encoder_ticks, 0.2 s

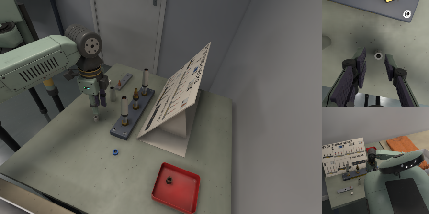R joints 54 100 -69 133 -68 98 -123, 543 79 79, 0 1 -100, 42 -91 -1, 33. Torso joints 618. Base. Camera 899 -192 526, -26 65 -71, 86 49 14
2666,3181,1263,3556,1269,3165,647,33,618,0,0,2048

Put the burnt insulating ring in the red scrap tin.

2594,3229,1289,3464,1309,3188,648,33,617,0,0,2048
